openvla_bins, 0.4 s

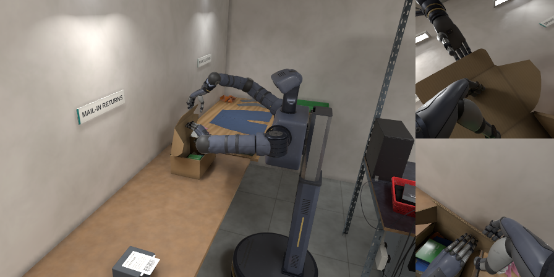R -72 -174 1796, -4 91 41, -94 -17 30, 52, tips 15 14 124, 21 81 125, 4 81 125, -12 80 122, -27 82 110. L -97 -36 1873, -73 14 66, 31 94 14, 95, tips 15 8 124, 21 -102 125, 4 -102 125, -12 -99 122, -28 -101 104. Base. Camera 1742, 3 -91 -41

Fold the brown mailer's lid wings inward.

128 128 128 128 128 128 96 128 128 128 128 128 128 128 128 128 128 128 128 128 128 128 128 128 128 128 128 128 252 128 128 128 128 128 128 128 128 128 128 127 128 128 128 128 128 128 128
